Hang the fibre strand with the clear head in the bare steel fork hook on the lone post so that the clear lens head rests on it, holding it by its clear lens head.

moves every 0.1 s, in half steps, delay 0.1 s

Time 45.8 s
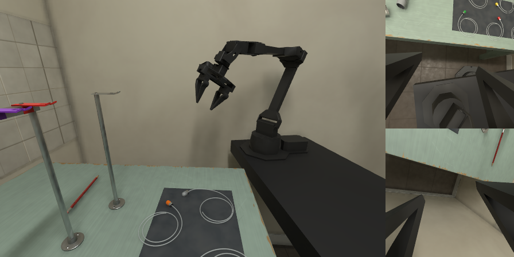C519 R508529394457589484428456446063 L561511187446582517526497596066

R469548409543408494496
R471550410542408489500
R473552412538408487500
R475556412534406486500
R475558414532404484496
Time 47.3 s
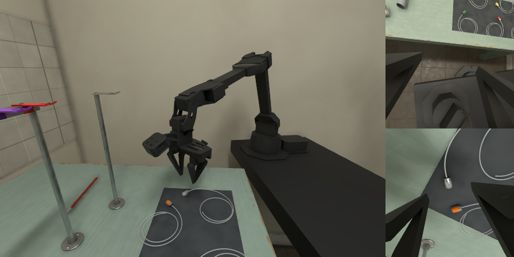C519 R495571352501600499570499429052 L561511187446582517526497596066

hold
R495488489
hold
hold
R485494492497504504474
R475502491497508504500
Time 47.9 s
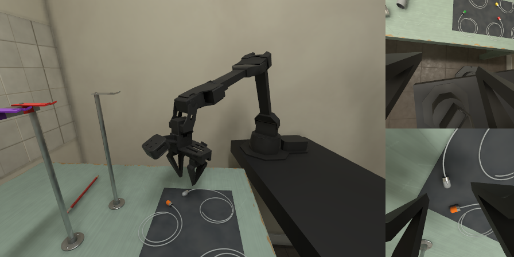C519 R495572351500600499571499429052 L561511187446582517526497596066

R471516490499512504500
R473528492499512504500
R484538498502508502500
R494542503502506500500
R497536504
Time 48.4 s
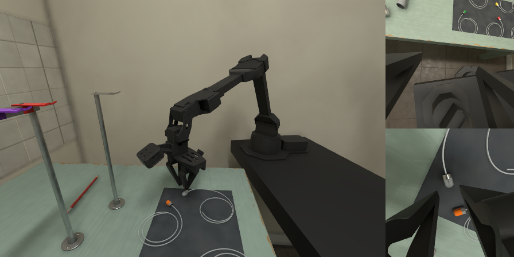C519 R492578351500600500567500425026 L561511187446582517526497596066

R499530504
hold
hold
R498500502
hold
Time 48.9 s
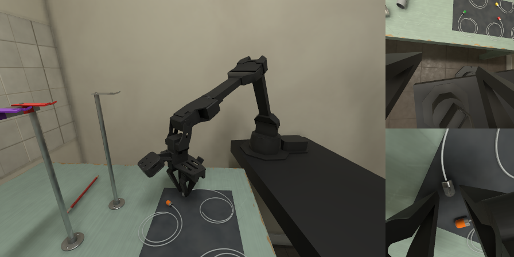C519 R492583351501600501566500425026 L561511187446582517526497596066

hold
R498490498498500502500
R499484496497500504474
R499482496
hold
hold
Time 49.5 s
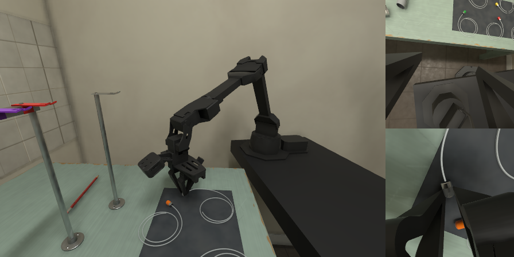C519 R492583351501600501566500425010 L561511187446582517526497596066

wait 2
R495436493493500507500
R491394493488502513500
R493358495481506524500
R494334497473510535500
R502336502468514542500
R507350505466514544500
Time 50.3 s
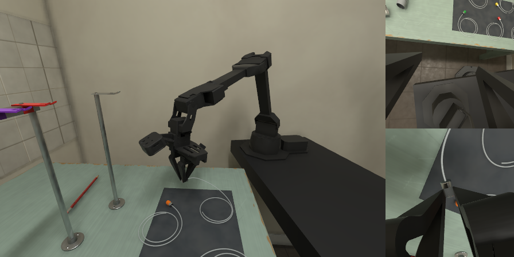C519 R492569352493600496563501422010 L561511187446582517526497596066

R507356505466516546500
R507358507466516546500
R509356507466516546500
R511354508466514546500
R509352507469516548500
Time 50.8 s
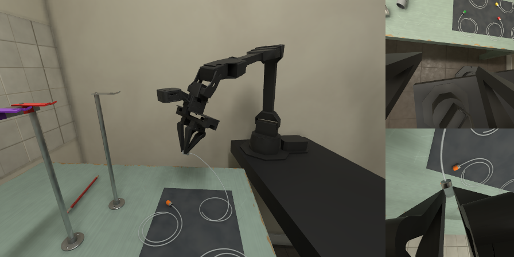C519 R493551353468593482554502416010 L561512187446582517526497596066

R507348507471518549500
R505340507475522549500
R505332509477524549500
R505328509478524548500
R505324511477524549500
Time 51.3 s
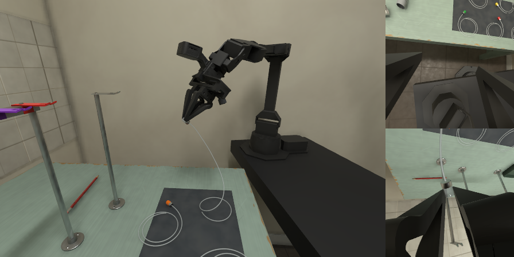C519 R493526354438575478538504408010 L561512187446582517526497596066

R504324513477524549500
R504328513480524548500
R501344508482526546500
R496362501486526545500
R482378496486526545500
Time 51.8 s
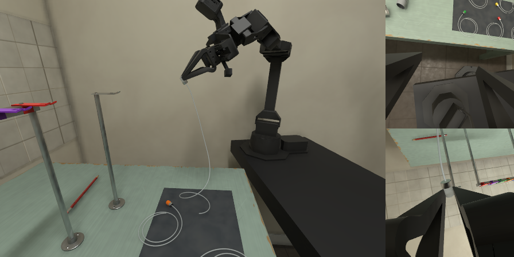C519 R493503354418555483523504403010 L561512187446582517526497596066

R462400485490526545500
R431426469492526545500
R405448457496526546500
R389470451498526546500
R387492453498526544500
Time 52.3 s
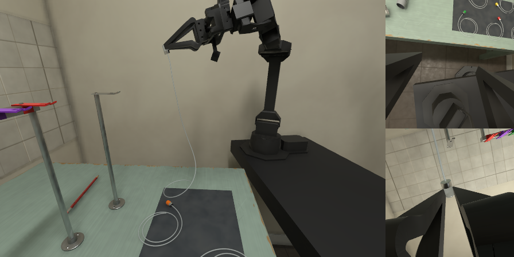C519 R482486350403526498502502400010 L561512187446582517526497596066

R408528462499520536500
R435560471503512525500
R462570485502506514500
R479566493
R488554498
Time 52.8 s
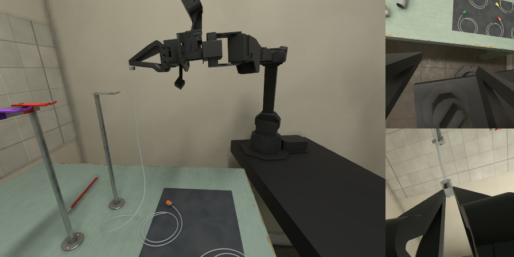C519 R467495343401508509491501400010 L561512187446582517526497596066

R494536501
R498520502
hold
hold
hold
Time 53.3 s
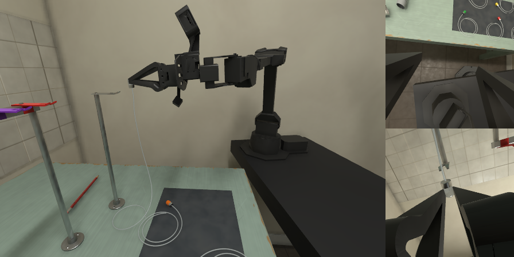C519 R466502343401508510491502400010 L561512187446582517526497596066

hold
hold
R492482503499498504500
R484474502
R473474505
R467478504496500503500
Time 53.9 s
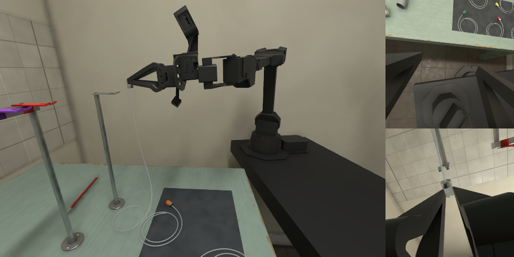C519 R465502343401507509491503400010 L561512187446582517526497596066

R465486506494500501500
R465490506
R465488506
R463486505498500502500
R463484505
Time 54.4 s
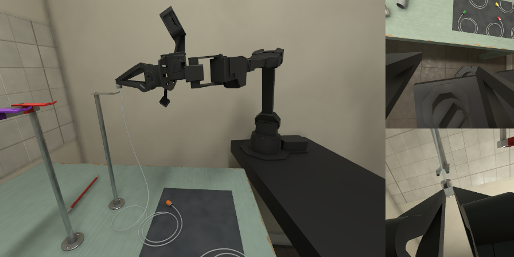C519 R459503344401508509491502400010 L561512187446582517526497596066

R467488506
R475496505
R483504504500500502500
R492500503
R496496503
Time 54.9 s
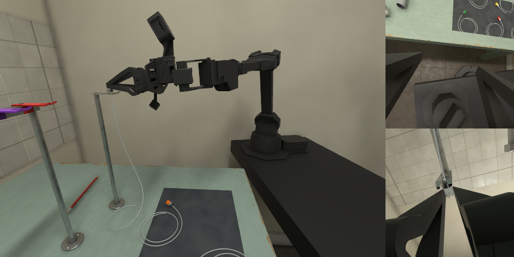C519 R454505344401509509491502400010 L561512187446582517526497596066

hold
hold
R498492502500500502529
hold
hold
hold
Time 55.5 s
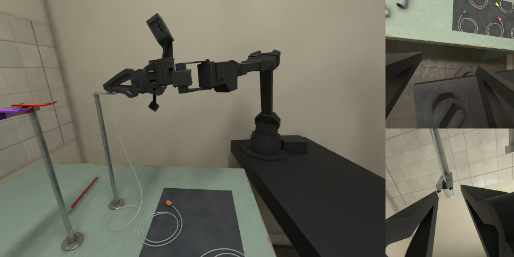C519 R453505344401509509491502400028 L561512187446582517526497596066

R509474505497500504500
R529452510493500505500
R551438511
R573430510
R589422512
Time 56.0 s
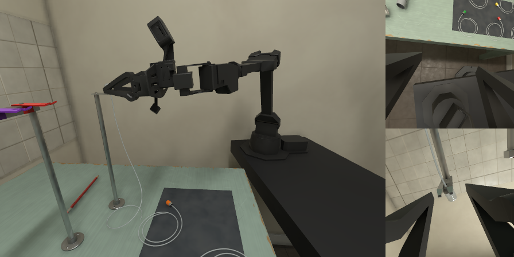C519 R455507344401510509491503400039 L561512187446582517526497596066

R595428510
R590436510491500507500
R579440512
R559444514
R540448515
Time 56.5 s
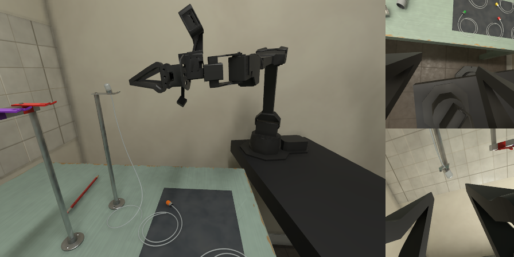C519 R468503343401510509491503400039 L561512187446582517526497596066

hold
hold
hold
hold
hold
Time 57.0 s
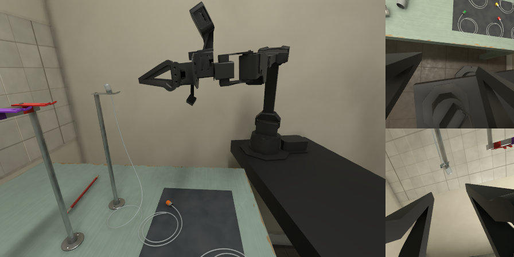C519 R473502342401509509491502400039 L561512187446582517526497596066

hold
hold
hold
hold
hold
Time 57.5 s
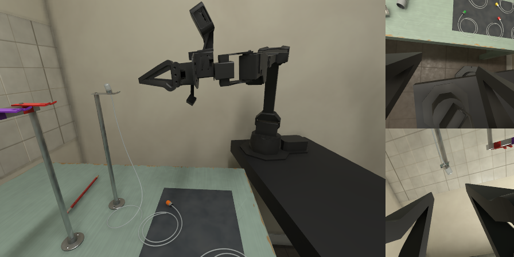C519 R473502342401509509491502400039 L561512187446582517526497596066

done
